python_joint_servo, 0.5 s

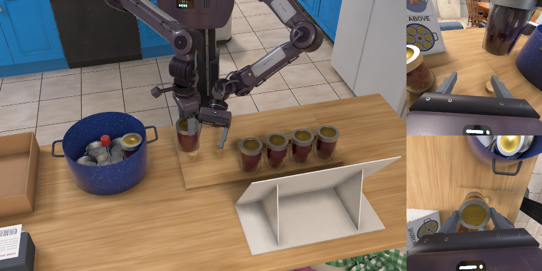R joints 104 -2 -117 59 -73 26 36, 575 0 213, 0 0 -100, -91 -42 0, 72. L joints 64 36 -126 105 43 -55 -106, 513 65 77, 85 -20 -48, -22 -98 1, 80. Torso joints 852. Base. Camera 1666 139 1115, -75 -6 -66, -6 100 -3
right.servo_j([1.814, -0.027, -2.041, 1.031, -1.278, 0.451, 0.630])
right.gripper.move(0.072)
left.servo_j([1.119, 0.628, -2.204, 1.836, 0.742, -0.954, -1.849])
left.gripper.move(0.080)
torso.move(0.852)
base.move(0.000, 0.000, 0.000)

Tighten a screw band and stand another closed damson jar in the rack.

right.servo_j([2.047, 0.168, -2.275, 1.199, -1.151, 0.656, -0.465])
right.gripper.move(0.063)
left.servo_j([1.125, 0.722, -2.243, 1.895, 0.942, -1.251, -1.836])
torso.move(0.851)
